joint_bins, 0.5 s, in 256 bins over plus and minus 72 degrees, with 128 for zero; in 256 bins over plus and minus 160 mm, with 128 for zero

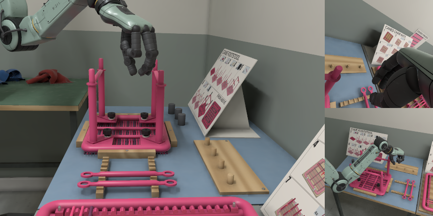R joints 31 13 110 -5 -79 5, 583 -305 256, 9 -8 -99, 79 -60 12, 18, tips 19 38 149, 30 75 150, 8 75 149, -13 48 80. Torso joints 787. Base. Camera 630 -1100 372, 2 96 -27, 100 -1 3

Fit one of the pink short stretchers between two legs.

129 129 119 122 133 137 42 128 128 128 128 128 128 128 128 128 128 128 128 128 128 128 128
